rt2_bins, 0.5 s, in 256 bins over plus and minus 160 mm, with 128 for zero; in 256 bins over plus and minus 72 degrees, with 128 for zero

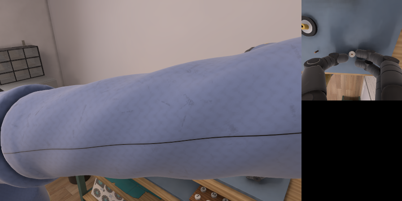R 623 -531 22, -1 1 -100, -1 -100 -1, 16, tips 0 -20 159, 15 19 160, -15 19 160. Base. Camera 29 -657 506, 69 61 -39, 65 -76 -3

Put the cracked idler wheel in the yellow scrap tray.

0 128 128 138 128 128 128 225 128 127 128 128 128 128 128 128 128 128 128 128
